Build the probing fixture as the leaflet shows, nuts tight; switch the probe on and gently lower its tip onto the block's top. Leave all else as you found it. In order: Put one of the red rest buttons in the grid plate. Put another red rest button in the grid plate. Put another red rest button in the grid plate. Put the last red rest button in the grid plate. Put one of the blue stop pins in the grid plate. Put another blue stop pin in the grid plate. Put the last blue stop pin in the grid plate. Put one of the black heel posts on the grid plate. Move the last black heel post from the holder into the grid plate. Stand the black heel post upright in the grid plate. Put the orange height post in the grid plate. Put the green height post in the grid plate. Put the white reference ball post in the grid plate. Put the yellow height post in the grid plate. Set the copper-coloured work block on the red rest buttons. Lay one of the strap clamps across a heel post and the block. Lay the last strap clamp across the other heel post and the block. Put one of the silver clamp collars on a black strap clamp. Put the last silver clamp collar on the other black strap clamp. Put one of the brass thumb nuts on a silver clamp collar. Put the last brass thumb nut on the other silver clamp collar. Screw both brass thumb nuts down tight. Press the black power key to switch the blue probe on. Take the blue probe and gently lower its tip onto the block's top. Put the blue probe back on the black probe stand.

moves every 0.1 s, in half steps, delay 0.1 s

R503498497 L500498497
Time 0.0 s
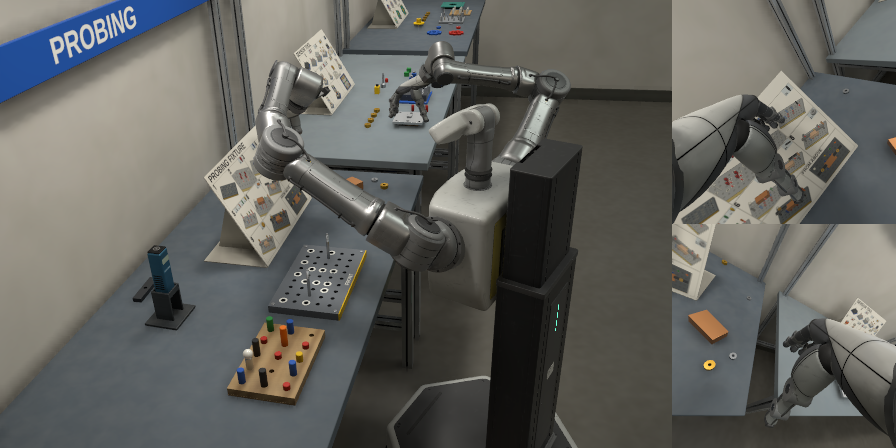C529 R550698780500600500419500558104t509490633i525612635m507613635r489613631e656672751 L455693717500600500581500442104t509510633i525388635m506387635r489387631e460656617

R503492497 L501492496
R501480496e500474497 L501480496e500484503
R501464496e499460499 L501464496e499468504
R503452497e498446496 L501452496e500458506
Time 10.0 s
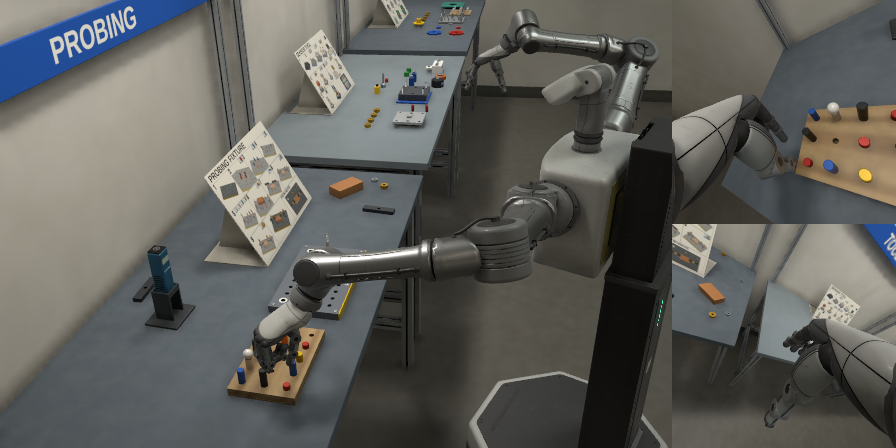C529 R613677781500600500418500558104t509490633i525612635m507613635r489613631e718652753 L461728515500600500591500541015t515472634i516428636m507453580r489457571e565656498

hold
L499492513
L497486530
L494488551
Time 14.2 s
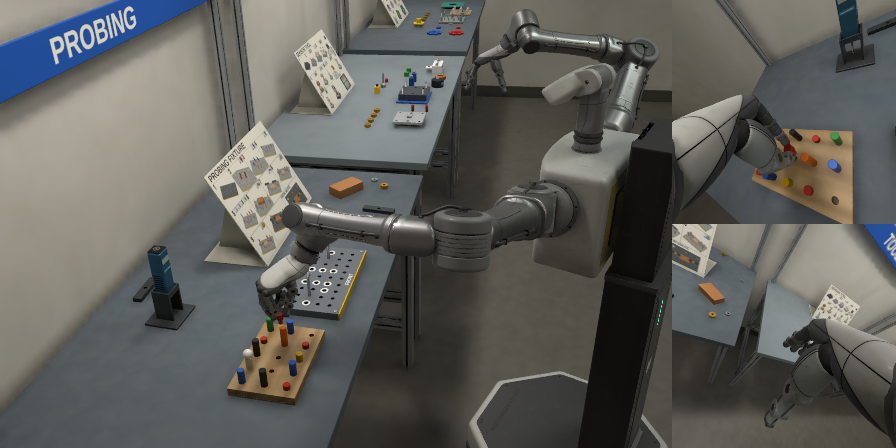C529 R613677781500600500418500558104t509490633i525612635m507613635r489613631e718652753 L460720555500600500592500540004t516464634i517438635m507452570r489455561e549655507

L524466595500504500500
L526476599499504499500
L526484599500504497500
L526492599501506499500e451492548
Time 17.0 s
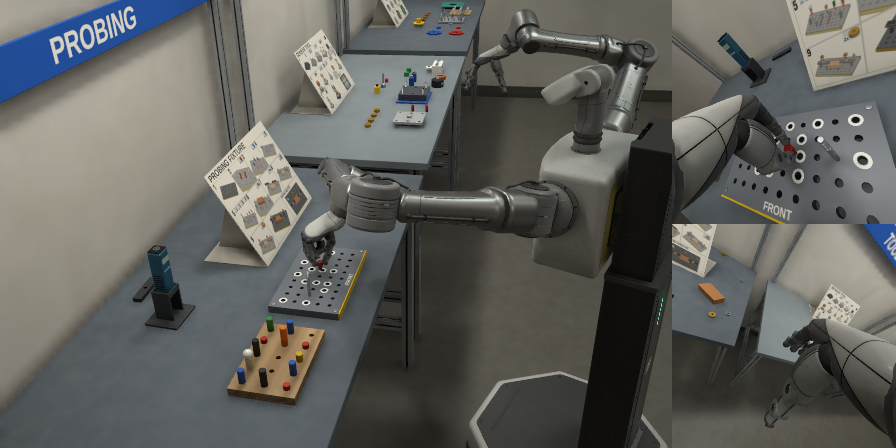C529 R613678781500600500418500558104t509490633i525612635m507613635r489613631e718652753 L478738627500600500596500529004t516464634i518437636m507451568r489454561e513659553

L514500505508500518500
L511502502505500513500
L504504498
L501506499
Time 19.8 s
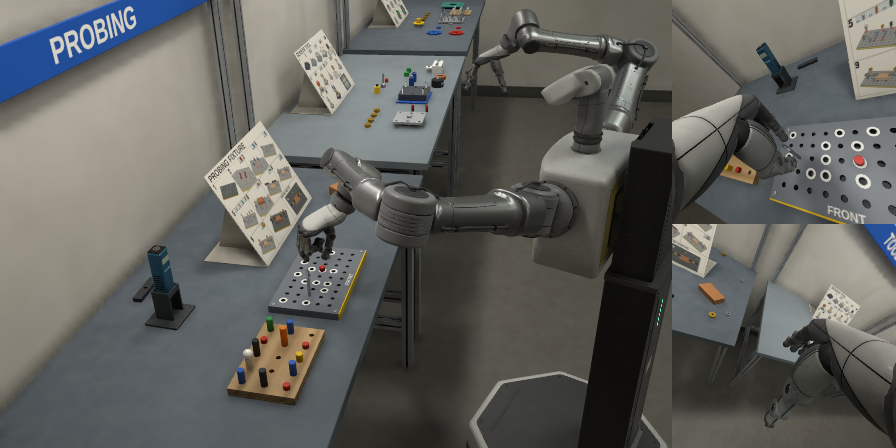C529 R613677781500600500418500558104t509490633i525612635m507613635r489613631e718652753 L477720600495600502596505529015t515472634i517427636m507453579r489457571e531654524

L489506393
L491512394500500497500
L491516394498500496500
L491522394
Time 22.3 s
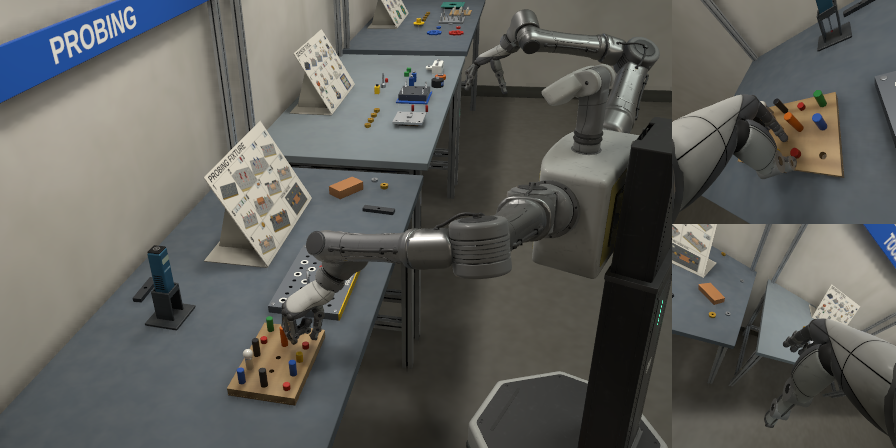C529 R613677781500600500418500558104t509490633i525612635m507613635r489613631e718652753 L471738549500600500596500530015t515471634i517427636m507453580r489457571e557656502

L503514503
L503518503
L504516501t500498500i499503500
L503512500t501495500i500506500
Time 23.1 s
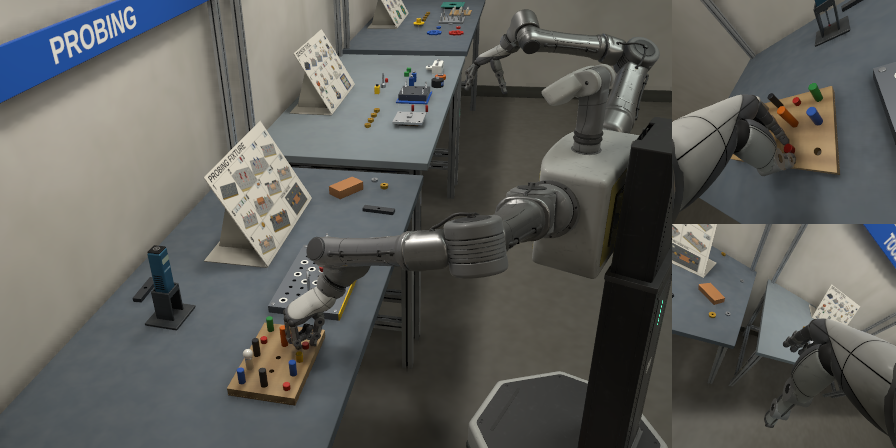C529 R613678781500600500418500558104t509490633i525612635m507613635r489613631e718652753 L472743549500600500596500530006t516466634i517435635m507453580r489457571e555656503

Lt500499500i500502500
Lt500495498i500506498m500500499r500500499
Lt500491497i501511497m500500496r500500497
L501496499t501490496i502511496
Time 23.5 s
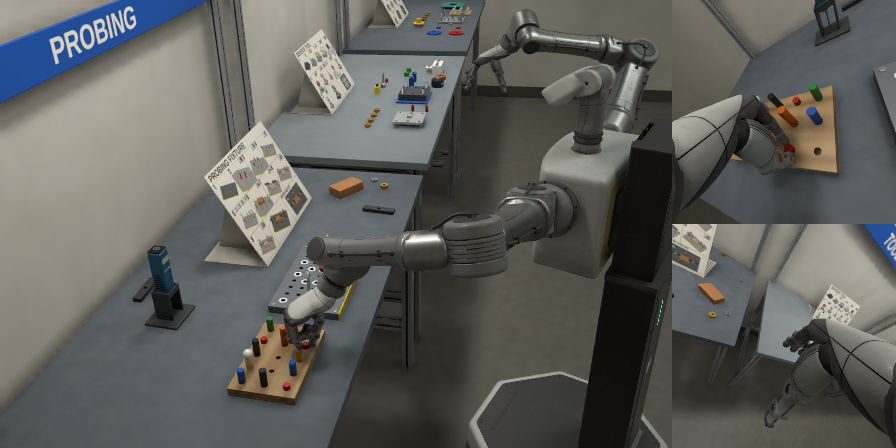C529 R613678781500600500418500558104t509490633i525612635m507613635r489613631e718652753 L472743549500600500596500530004t516465634i517437635m507453578r489457570e555656503

L503486500t501489497i502511497m500500497r500500497
L501472501t501489497m500500497r500500497
L502454507500502500500t500489497m500500497r500500497
L504438517t500490497m500500497r500500497
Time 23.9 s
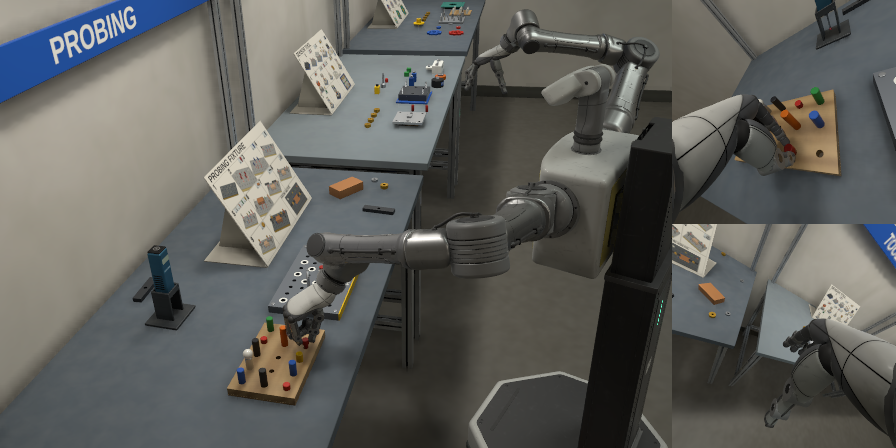C529 R613677781500600500418500558104t509490633i525612635m507613635r489613631e718652753 L472737550500600500596500529003t516464634i518437635m507453574r489457566e557656502

L503430538500502500500t500490497m500500497r500499497
L503432562500504500500t500490497m500500497r500499497
L505440580499506499500t500489497m500500497r500499497
L506450589499506499500t500489497m500500497r500499498
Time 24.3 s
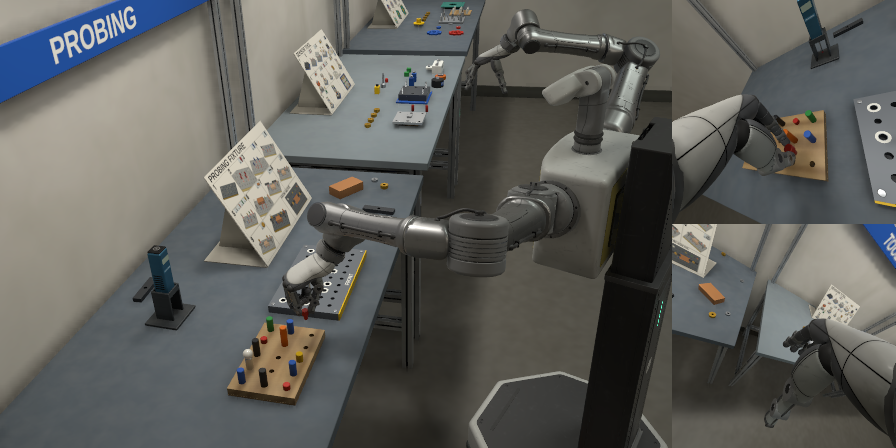C529 R613677781500600500418500558104t509490633i525612635m507613635r489613631e718652752 L472723563500600500596500526003t516464634i518437635m507453570r489456562e554655504

L505462593500504500500t500490497m500499498
L506472597500506500500t500490497m500499498r500498499
L508480599500506500500t500490497
L506490600500506500500t500490497e436490558
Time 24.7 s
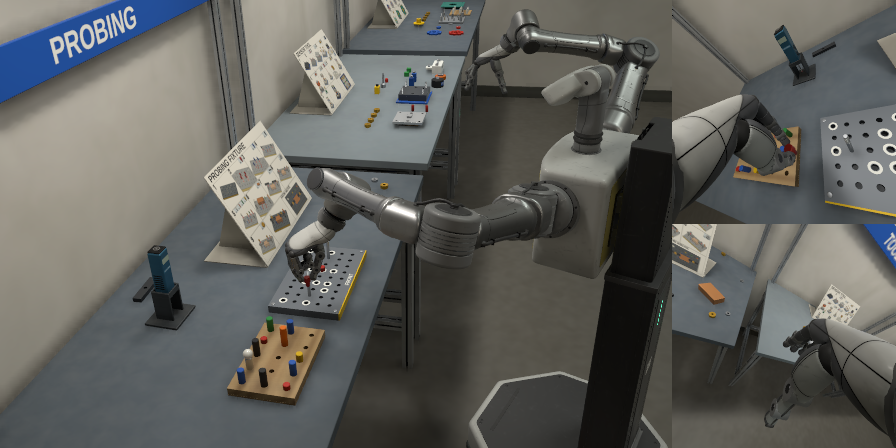C529 R613678781500600500418500558104t509490633i525612635m507613635r489613631e718652753 L473717584500600500597500522004t516464634i518437635m507452568r489454561e541655513

L505504599500506500500t500490497e438488563
L505516596500506500500t500490497
L507538587501506499500t500490497
L507556576t500490497
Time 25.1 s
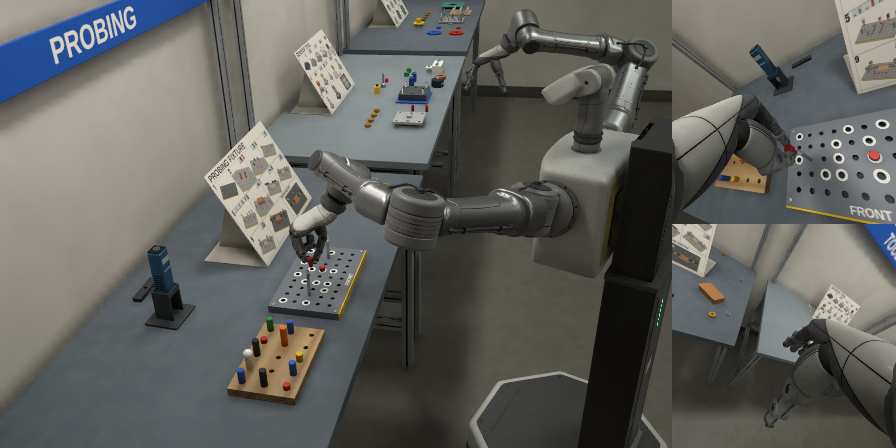C529 R613678781500600500418500558104t509490633i525612635m507613635r489613631e718652753 L474721605501600500598499518004t516464634i518437635m507452568r489453560e528654528

L504566552501504501500t500490497
L503568530t500490497
L503558511t500490497
L501540501t500490497
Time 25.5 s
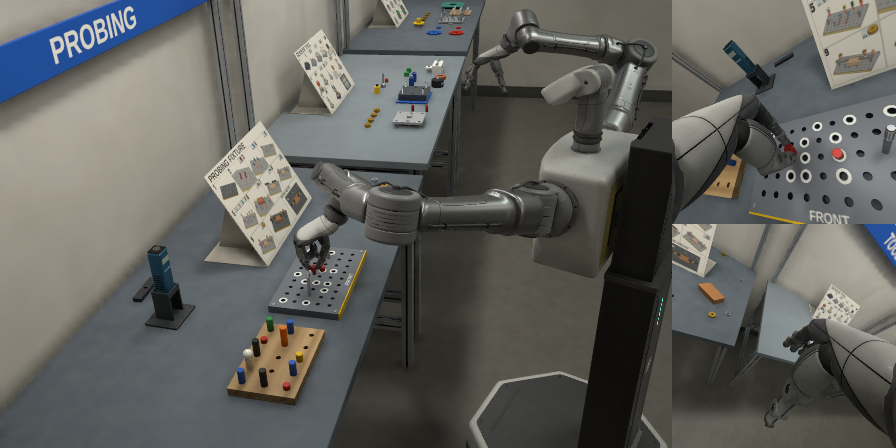C529 R613678781500600500418500558104t509490633i525612635m507613635r489613631e718652753 L475735613500600500599500516004t516464634i518437635m507452568r489453560e521658536

L501520499t500490497
Lt500490497
Lt501490497
Lt501490497
Lt501490497
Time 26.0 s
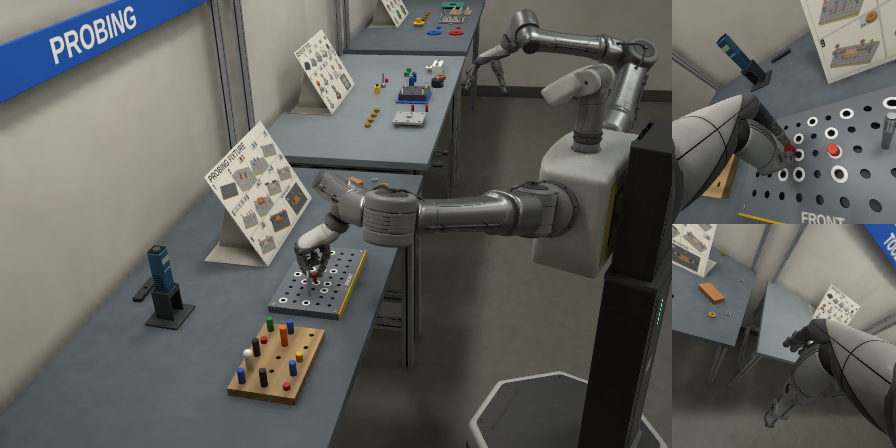C529 R613678781500600500418500558104t509490633i525612635m507613635r489613631e718652753 L475738613500600500599500516004t516464634i518437635m507452568r489453560e520659537

Lt501490497
Lt501490497
hold
L503498500
L506500503
L506500505
L503502503
L503502500
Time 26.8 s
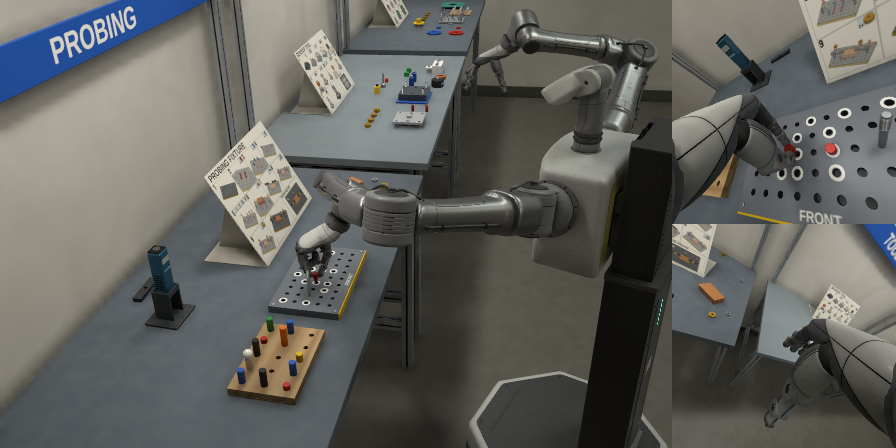C529 R613678781500600500418500558104t509490633i525612635m507613635r489613631e718652753 L475738614500600500599500516004t516464634i518437635m507452568r489453560e520659537

L501504499
L501508499
L501514499
L501516499t501492498i501508497e495500509
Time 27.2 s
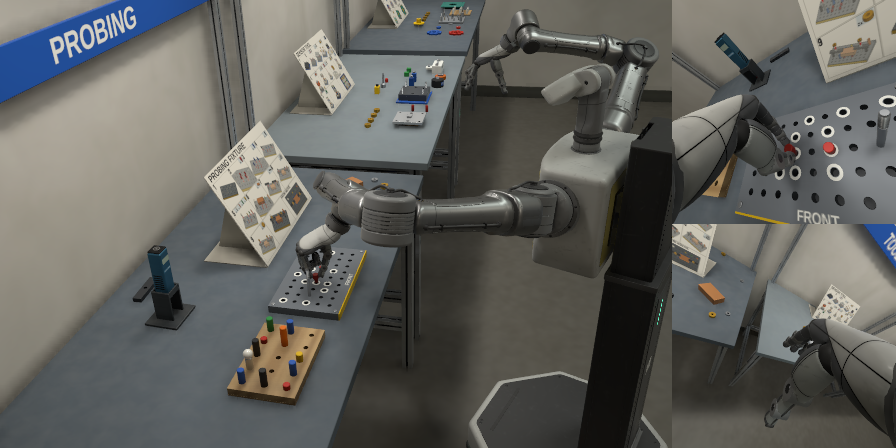C529 R613678781500600500418500558104t509490633i525612635m507613635r489613631e718652753 L476740614500600500599500516004t516464634i518437635m507452568r489453560e519660538

L501514499t500497499i500503499
L501506499t500501500i500499500
L501502499
Lt500501500i500499500
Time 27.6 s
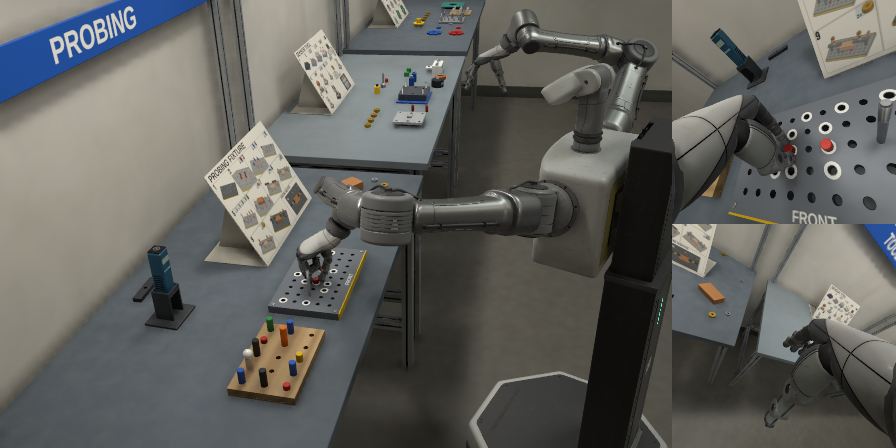C529 R613678781500600500418500558104t509490633i525612635m507613635r489613631e718652753 L475743614500600500599500516006t516466634i517436636m507452568r489453560e519660539

Lt500501500i500499500
Lt500503500i500497500
hold
Lt500501500
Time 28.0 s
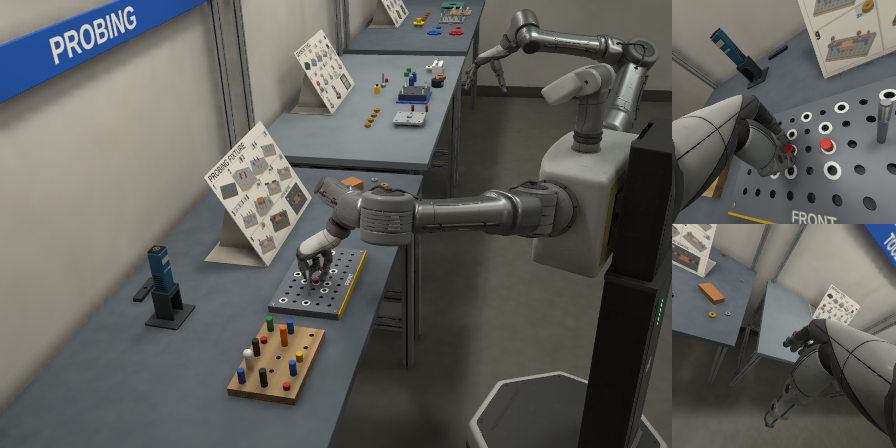C529 R613678781500600500418500558104t509490633i525612635m507613635r489613631e718652753 L475743614500600500599500516009t516468634i517434636m507452568r489453560e519660539

Lt500499500
Lt500498500
L501496499t500499500
L501480499t499503500i499495500m500500502r500502504
L501458499m500501508r500503507
L501436493m500501506r500503507
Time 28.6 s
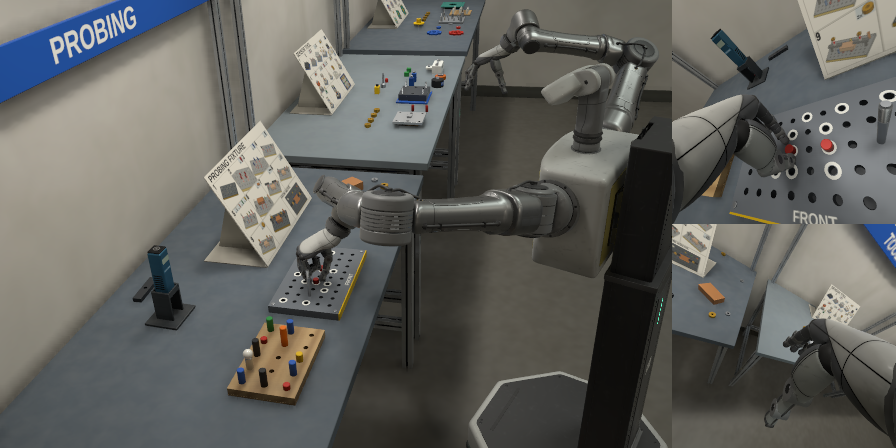C529 R613678781500600500418500558104t509490633i525612635m507613635r489613631e718652753 L475740614500600500599500516012t515469634i517431636m507452569r489455562e520659538

L499422483500498500500m500503506r500501506
L495420458500494500500t500501500i500499500m499502504r500500504
L492430431500492500500r500500503
L491450411500490500500m500500502
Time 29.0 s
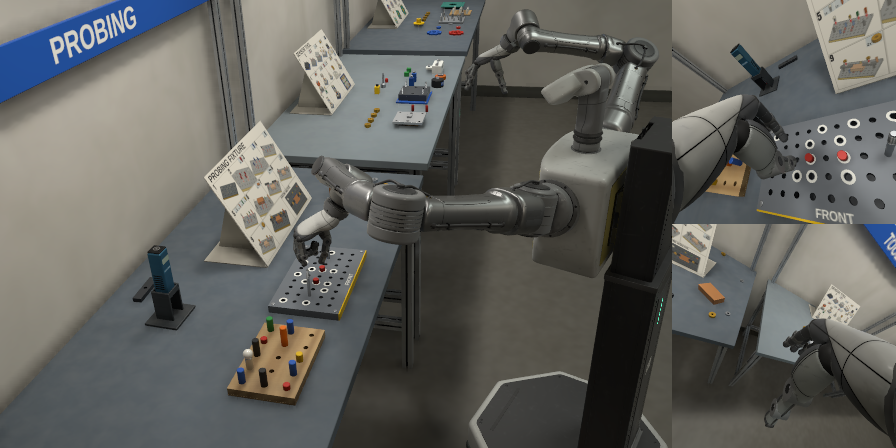C529 R613678781500600500418500558104t509490633i525612635m507613635r489613631e718652753 L475726610500600500598500518013t515471634i517428636m507455576r489457570e524655532

L490468401499490499500m500499502
L486482396499488499500
L486492396500488500500
L489498396500488500500m500499501
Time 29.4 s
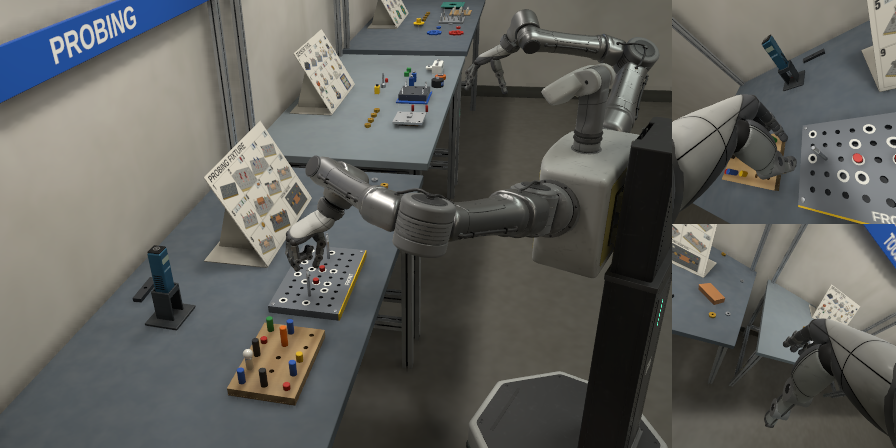C529 R613677781500600500418500558104t509490633i525612635m507613635r489613631e718652753 L472718586500600500596500527015t515471634i517427636m507454579r489457571e539654515

L491504394500488500500m500499501
L489508396500488500500m500499501
L488512397500488500500
L488516397499488501500
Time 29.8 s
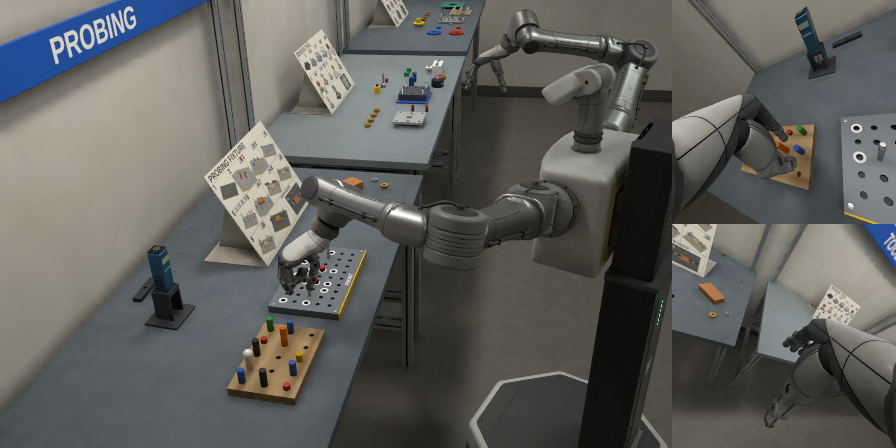C529 R613677781500600500418500558104t509490633i525612635m507613635r489613631e718652753 L469719563501600501593499536015t515471634i517427636m507453580r489457571e551655506

L488518397499488501500e538508475
L489522399500488500500e533510479
L489526399500488500500e529506483
L491528400499488501500e522504488
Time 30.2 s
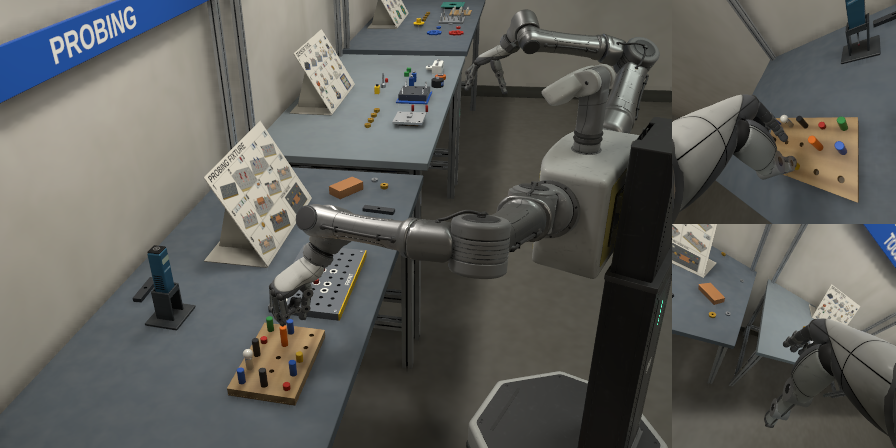C529 R613677781500600500418500558104t509490633i525612635m507613635r489613631e718652753 L466724540501600501590499544015t515471634i517427636m507453580r489457571e559656501

L491532403499488501500
L492536414499490501500
L494538427499490501500
L496538456
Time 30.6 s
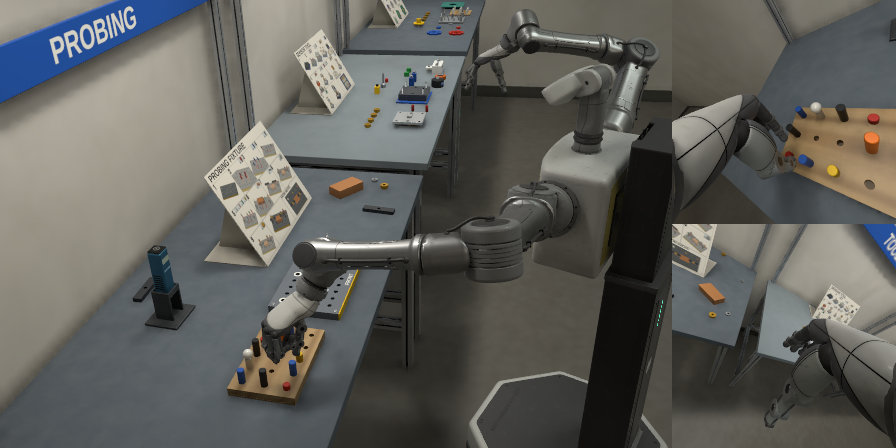C529 R613677781500600500418500558104t509490633i525612635m507613635r489613631e718652753 L463732520501600500586499551015t515471634i517427636m507453580r489457571e562656499

L501534484
L503520497
hold
hold
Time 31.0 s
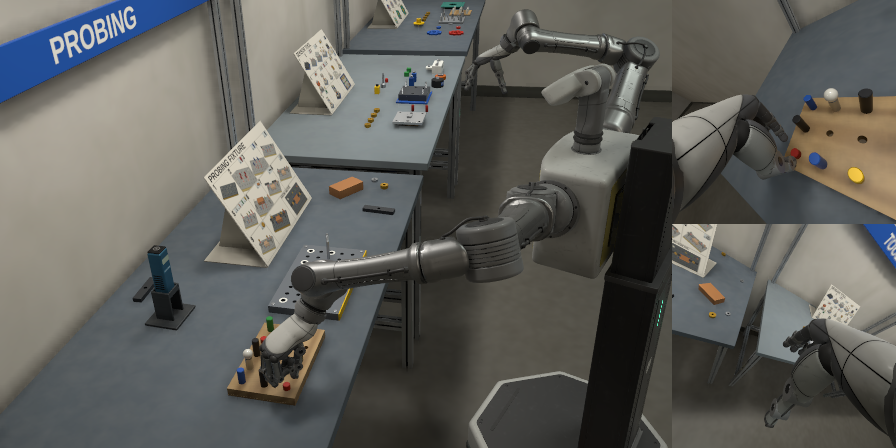C529 R613678781500600500418500558104t509490633i525612635m507613635r489613631e718652753 L463738516500600500585500553015t515471634i517427636m507453580r489457571e561656500

hold
hold
L501506501
L503514503
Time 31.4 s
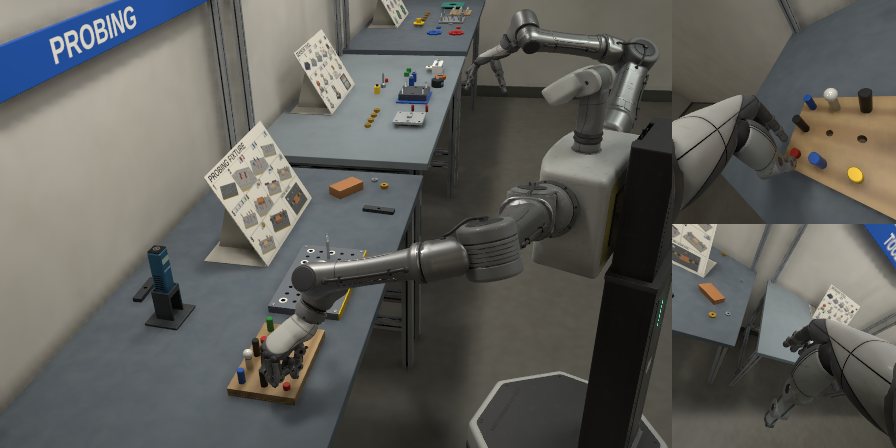C529 R613677781500600500418500558104t509490633i525612635m507613635r489613631e718652753 L463739516500600500585500553015t515471634i517427636m507453580r489457571e561656500

L504518501
L504516501t500499500i499502500
L503510500t501496500i500506500
L503504500
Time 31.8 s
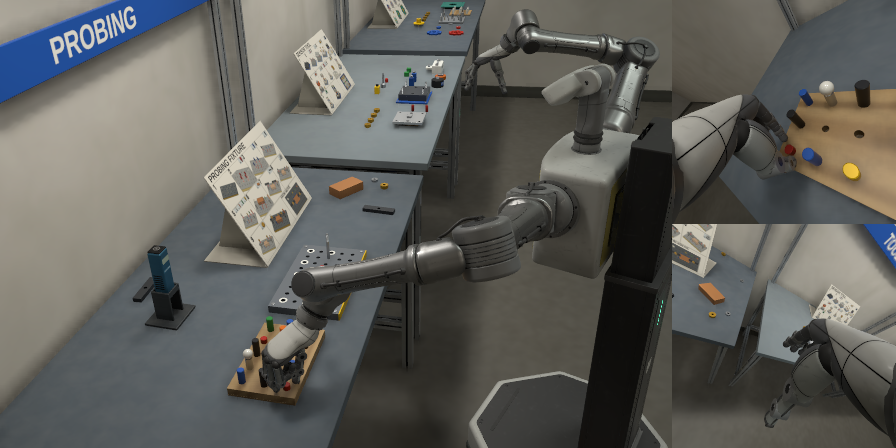C529 R613677781500600500418500558104t509490633i525612635m507613635r489613631e718652753 L463743517500600500585500553013t515470634i516429636m507453580r489457571e559656501

Lt501496500i501507499
L503500500t500497500i500506499
Lt500497500i500504500
Lt501497500
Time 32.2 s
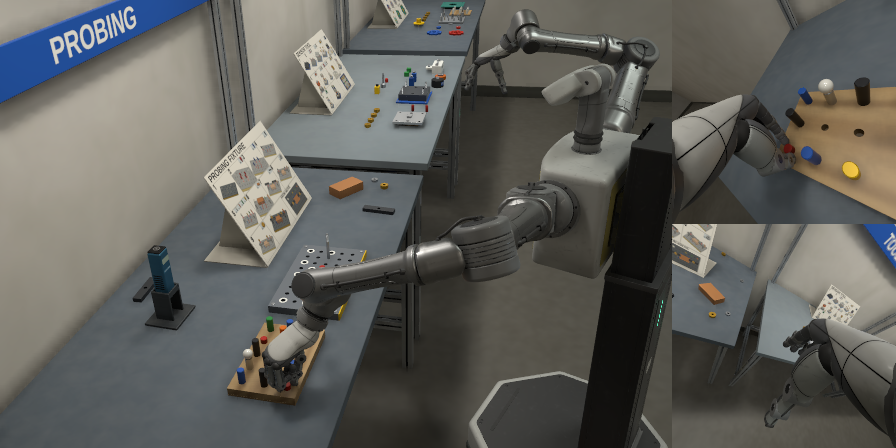C529 R613677781500600500418500558104t509490633i525612635m507613635r489613631e718652753 L463743517500600500585500553006t516466634i517435635m507453580r489457571e559656501

Lt500501500i500499500
Lt500497499i501504498
L500498500t500492498i501508497m500500497r500500497
L500486500t501489497i502511497
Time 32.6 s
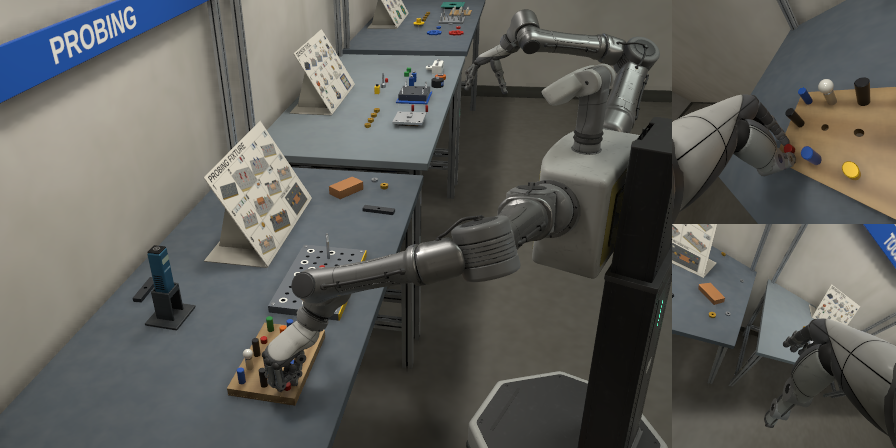C529 R613678781500600500418500558104t509490633i525612635m507613635r489613631e718652753 L463743517500600500585500553004t516465634i517437635m507453580r489457570e559656501

L501470501t501491498i501508498m500500496r500500497
L506450508t500495499i501504499m500500497r500500497
L508436521t500497499i500503499m500500497r500500497
L511436548t500496499m500500497r500500497
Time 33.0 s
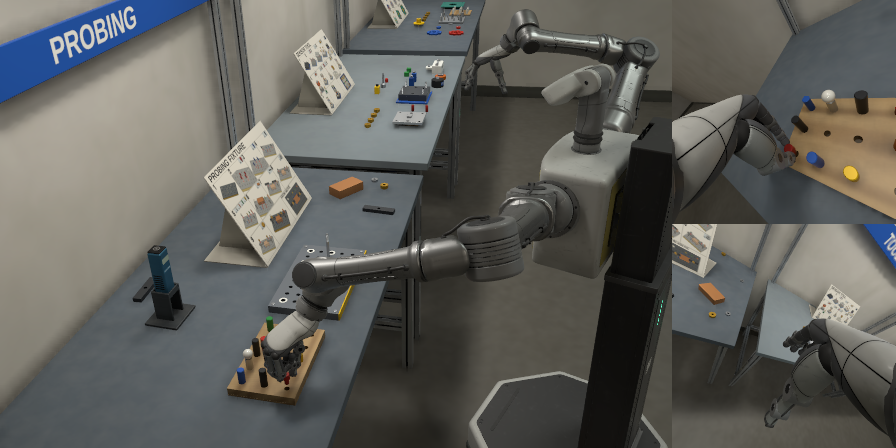C529 R613677781500600500418500558104t509490633i525612635m507613635r489613631e718652753 L464733519500600500585500553004t516465634i517437635m507453575r489457566e562656499

L516442574t500494498i500505498m500500497r500499498e493504502
L520456591t500493498i501506498m500500497r500499498e483504506
L522468598t500492498i501507498m500500497r500499498e471500514
L522478601t500491498i501508498m500500497r500499498
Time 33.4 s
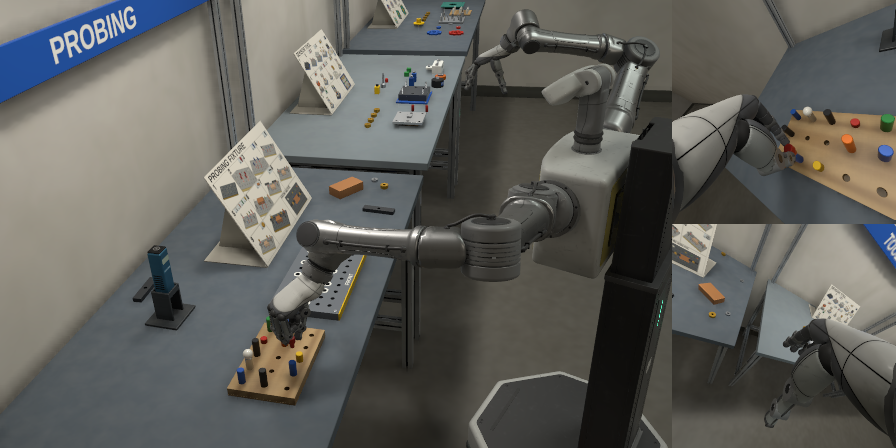C529 R613678781500600500418500558104t509490633i525612635m507613635r489613631e718652753 L468724537500600500585501553004t516465634i517437635m507453572r489456563e560656501

L522484604501500499500t501490497i502509497m500500497r500499498
L524490605t501490497m500499498r500499498
L523494602t501489497i502511497m500499498r500499498
L523498602t501489497r500499499
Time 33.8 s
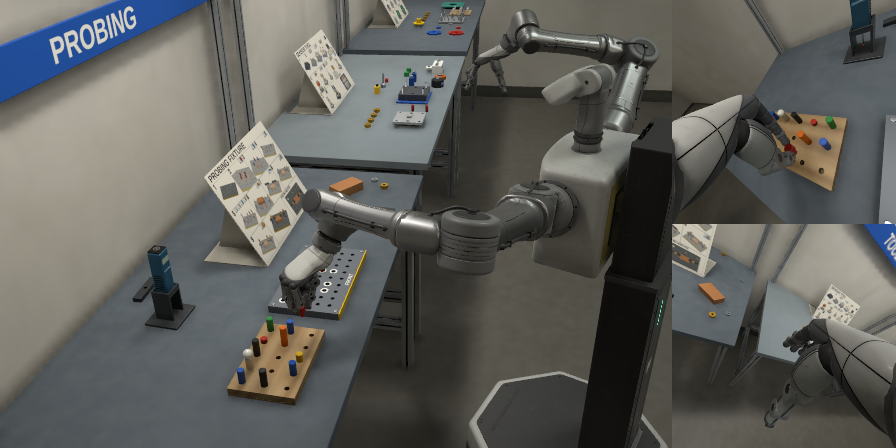C529 R613678781500600500418500558104t509490633i525612635m507613635r489613631e718652753 L472721560500600500585500553004t516464634i518437635m507452569r489454561e549655507

L523500602t501490497
L523504602
L522506604
L523508602e434494570
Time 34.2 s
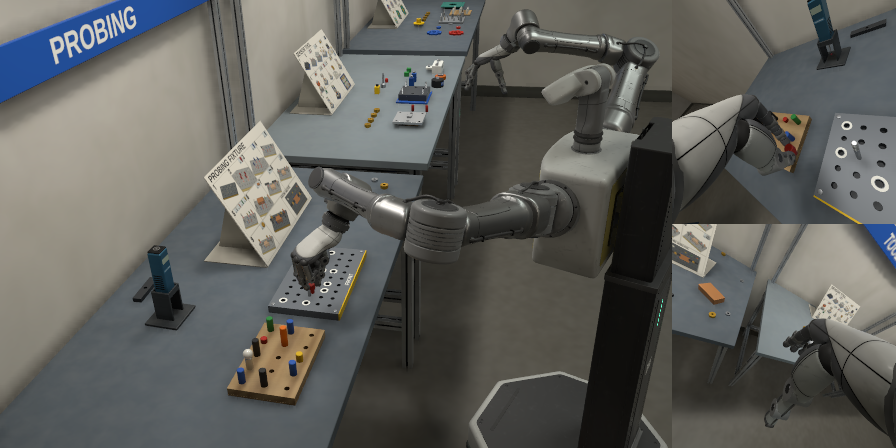C529 R613678781500600500418500558104t509490633i525612635m507613635r489613631e718652753 L477722583500600500585500553004t516464634i518437636m507452568r489454561e535655518

L522510601
L523514599
L522518598
L522522598
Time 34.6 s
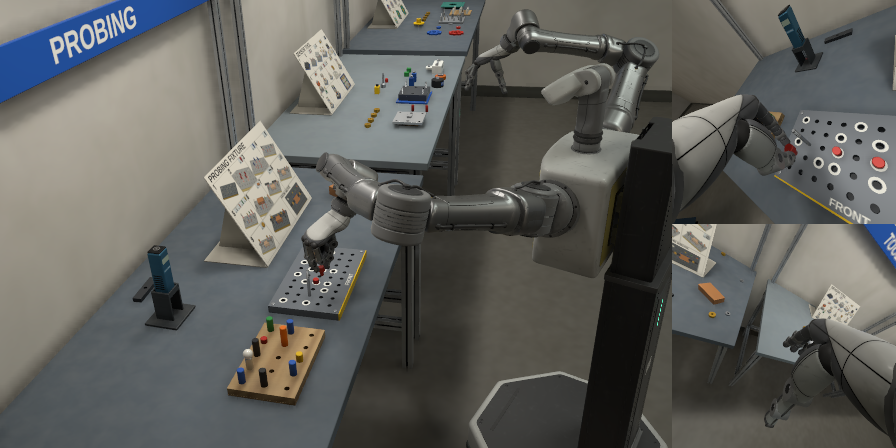C529 R613678781500600500418500558104t509490633i525612635m507613635r489613631e718652753 L482726605500600500585500553004t516464634i518437636m507452568r489454561e522655536

L522528595
L521534584e459510587
L516538569
L509536541
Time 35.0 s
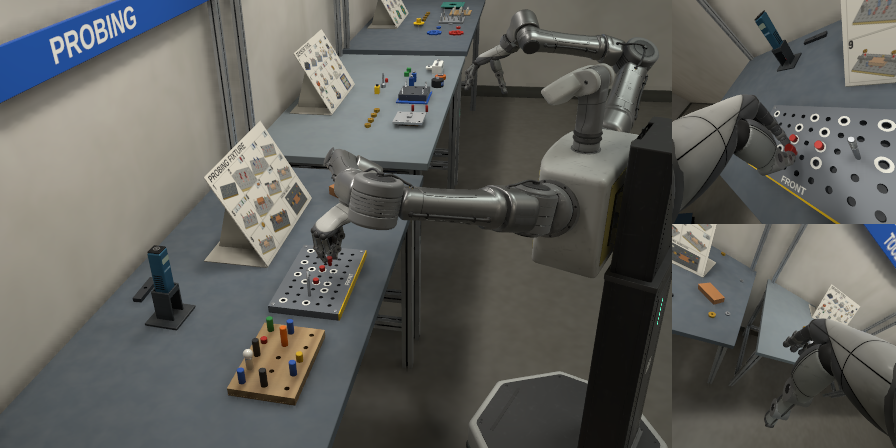C529 R613678781500600500418500558104t509490633i525612635m507613635r489613631e718652753 L486733624500600500585500553004t516464634i518437636m507452568r489454561e513658555

L505534515
L503520500t501492498i501509497
Lt500495499i500506498
L501498499t501496499i500504498m500500502r500500501
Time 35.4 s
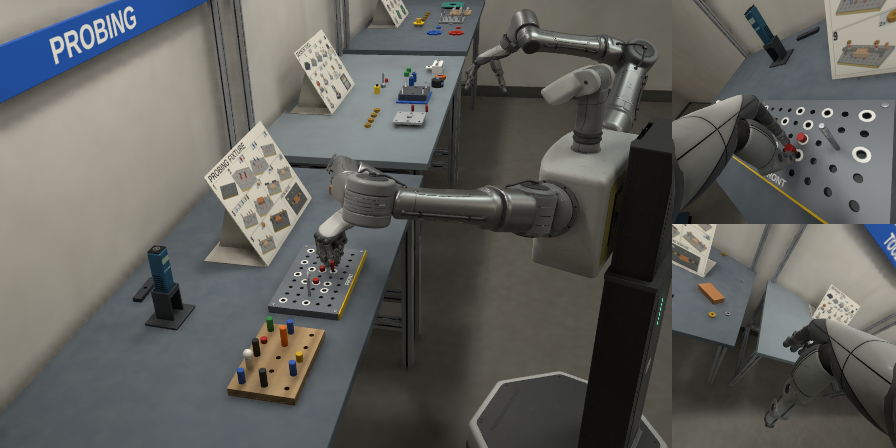C529 R613677781500600500418500558104t509490633i525612635m507613635r489613631e718652753 L486738626500600500585500553004t516465634i517437636m507452568r489454561e511660558

Lm500501503r500501502
Lm500501503r500501503
hold
hold
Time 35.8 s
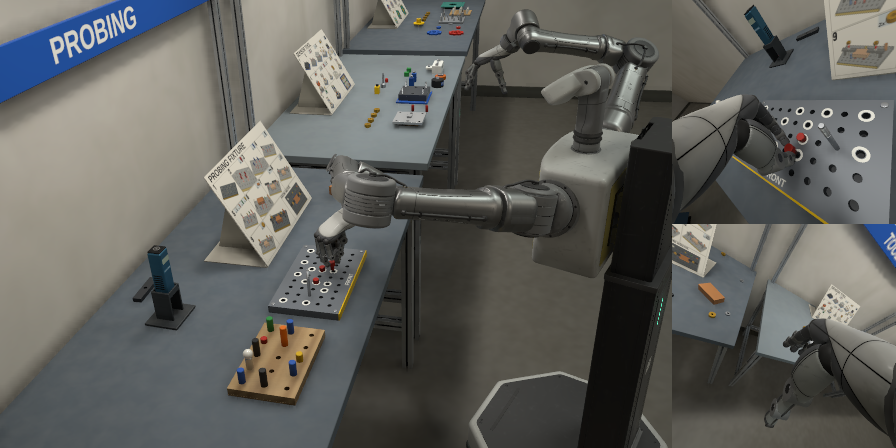C529 R613678781500600500418500558104t509490633i525612635m507613635r489613631e718652753 L486738626500600500585500553004t516465634i517437635m507453571r489455563e511660558

hold
hold
L500500497
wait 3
L504498498
L506500500
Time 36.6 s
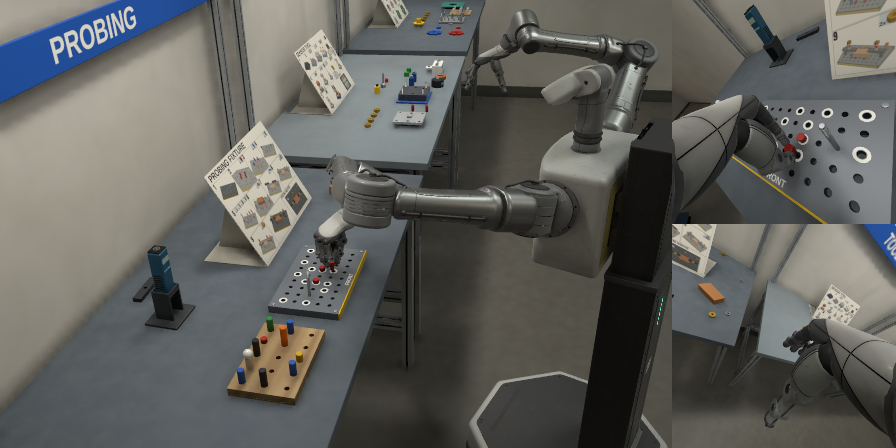C529 R613678781500600500418500558104t509490633i525612635m507613635r489613631e718652753 L486738626500600500585500553004t516465634i517437635m507453571r489455564e511660558

L504502501
L503504500i501505499m500500501
L501506499
L501508499
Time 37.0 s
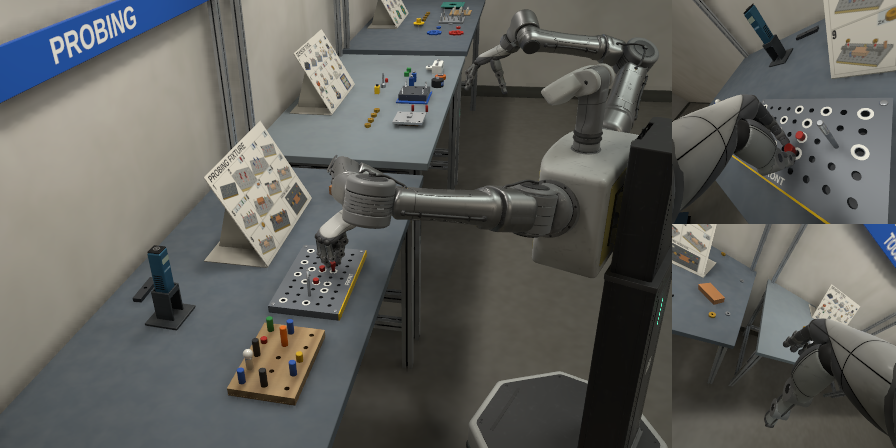C529 R613678781500600500418500558104t509490633i525612635m507613635r489613631e718652753 L487739626500600500585500553004t516464634i517436635m507453571r489455564e511660558

L501514499
L501518499t500497500i500504499
L501514499t500499500i500501500
L500506497t500501500i500499500
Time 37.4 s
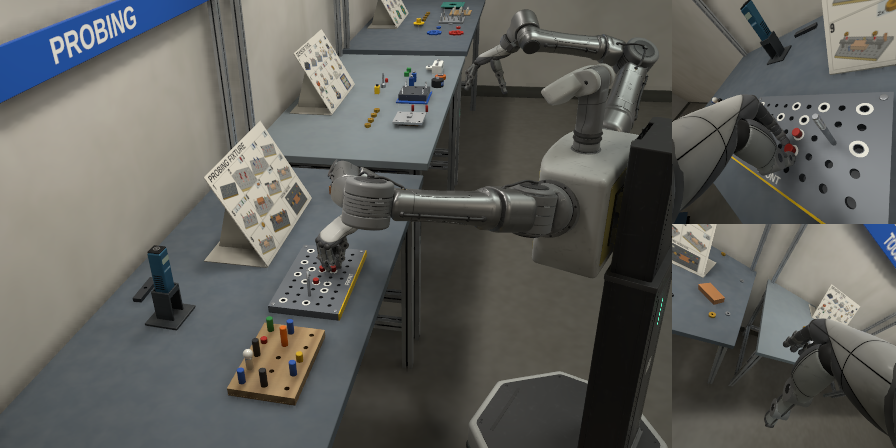C529 R613678781500600500418500558104t509490633i525612635m507613635r489613631e718652753 L487743627500600500585500553005t516465634i517436636m507453572r489455564e510662559

hold
Li500499500
L501500499t500501500i500498500
Lt500502500i500497500
